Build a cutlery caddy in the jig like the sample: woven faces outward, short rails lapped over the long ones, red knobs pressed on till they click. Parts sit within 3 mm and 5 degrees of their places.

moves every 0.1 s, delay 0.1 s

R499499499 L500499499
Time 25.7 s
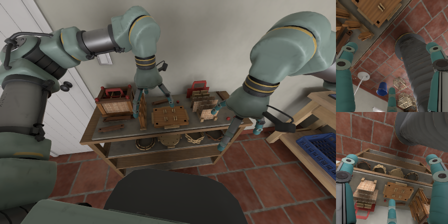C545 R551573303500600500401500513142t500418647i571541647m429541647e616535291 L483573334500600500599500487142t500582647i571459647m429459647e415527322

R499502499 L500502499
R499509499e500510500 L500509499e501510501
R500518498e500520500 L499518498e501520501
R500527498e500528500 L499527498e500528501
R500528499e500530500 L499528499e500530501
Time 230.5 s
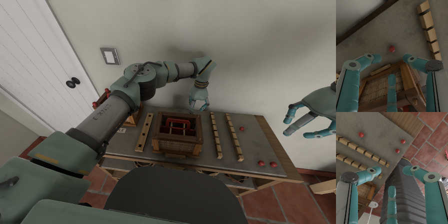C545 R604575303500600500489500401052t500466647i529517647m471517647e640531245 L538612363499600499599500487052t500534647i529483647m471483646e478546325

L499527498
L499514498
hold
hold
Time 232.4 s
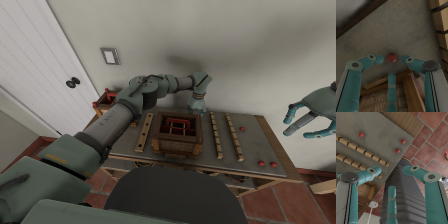C545 R604575303500600500489500401052t500466647i529517647m471517647e641531245 L538625363500600499599500487042t500529647i525486647m474485646e479555325

L498515498t500497499i496502499m503502499
L498513498t500493498i492505497m507505498
L498511498t500501500i499500500m501501500
L498508498t500502501i502499501
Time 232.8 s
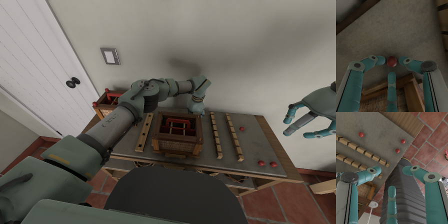C545 R604575303500600500489500401052t500466647i529517647m471517647e640531245 L538630363500600499599500487032t500524646i520488646m478487646e480558325

L498505499
Lt500501500
hold
L499499498
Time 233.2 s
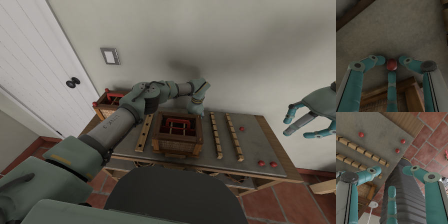C545 R604575303500600500489500401052t500466647i529517647m471517647e640531245 L538633363500600499599500487034t500525647i522487647m479488646e480560324

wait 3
Lt500496500i496502500m503501500
Lt500495500i495503500m503502501
Lm503502500
Lt500495500i495503500m504502500
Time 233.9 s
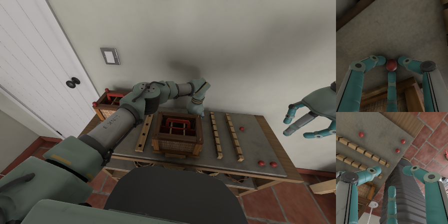C545 R604575303500600500489500401052t500466647i529517647m471517647e640531245 L538633363500600499599500487030t500522646i520489647m480488646e480560324

Lt500495500i495503500m505503500
Li495503500
Lt500495500i495503500m504502500
Lt500498499i496502498m503502498
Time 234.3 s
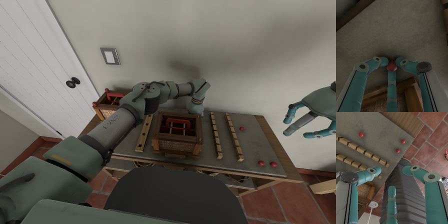C545 R604575303500600500489500401052t500466647i529517647m471517647e640531245 L538633363500600499599500487019t500517647i515491647m484491647e480560324

Lt500494497i491505495m509505495
Lt500490494i486508491m514508492
hold
hold
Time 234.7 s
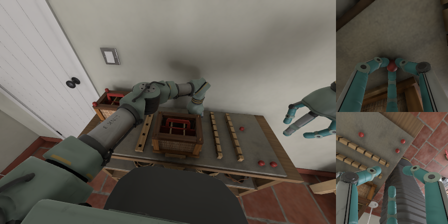C545 R604575303500600500489500401052t500466647i529517647m471517647e640531245 L538633363500600499599500487016t500516646i513492646m485491646e480560324

hold
L498491498t500491496e500500499
L498481498
L498464499
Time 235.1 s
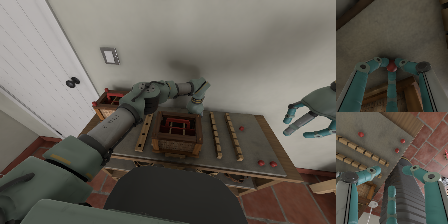C545 R604575303500600500489500401052t500466647i529517647m471517647e640531245 L538632363500600499599500487016t500515646i513492646m485492646e480560324

L499450499
L499440498t500494498i492505496m509504496
L498437495
L498438485
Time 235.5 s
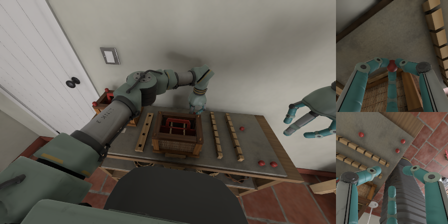C545 R604574303500600500489500401052t500466647i529517647m471517647e640531245 L538616363500600500599500487016t500516646i513492646m485492646e478551325

L498441473500500500500t500494497
L498448460
L497457454
L497472456t500493497i490505495m510504495e486484501
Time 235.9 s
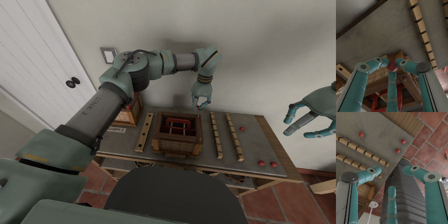C545 R604574303500600500489500401052t500466647i529517647m471517647e640531245 L538597354500600500599500487017t500516646i514492646m485492646e473537326

L497486463t500492496i489506494m512505494
L498500476t500491496i488507493m513506493
L498508487t500494497i491505495m509504496
L499508495
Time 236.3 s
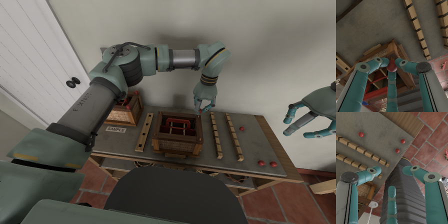C545 R604575304500600500489500401052t500466647i529517647m471517647e641531245 L537592343500600500599500487016t500516646i514493646m485492646e469532327

hold
hold
hold
L498500499
L498501499
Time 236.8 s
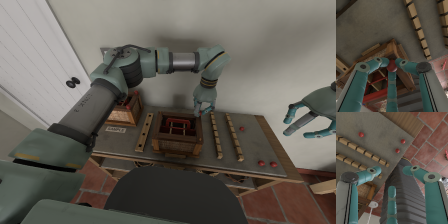C545 R604575303500600500489500401052t500466647i529517647m471517647e641531245 L537594342500600500599500487016t500516646i514493646m485492646e468534327

L498503500
L498504500
L498505499
L499506499
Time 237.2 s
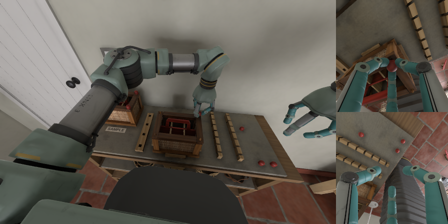C545 R604575303500600500489500401052t500466647i529517647m471517647e641531245 L537596342500600500599500487016t500516646i514493646m485492646e468535327

L499506498
L499505499
L498503499
hold
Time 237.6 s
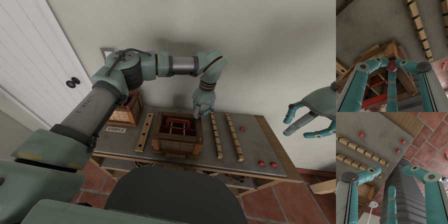C545 R604575303500600500489500401052t500466647i529517647m471517647e641531245 L537598342500600500599500487016t500516646i514493646m485492646e468536327

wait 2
Lt500495498i493503497m507503497
Lt500498499i497501499m502501499
Lt500501500i501500500m499500500
Lt500502500i502499500m498499500
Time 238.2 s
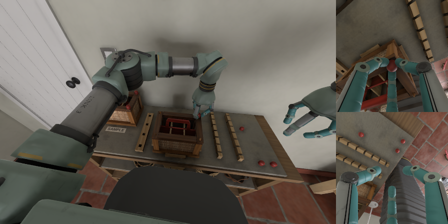C545 R604575303500600500489500401052t500466647i529517647m471517647e640531245 L537598342500600500599500487017t500516646i514492647m485491646e468537327

Lt500503500i503499500m497498500
Lt500504500i503498500m497498500
Lt500506500i506496500m496497500
hold
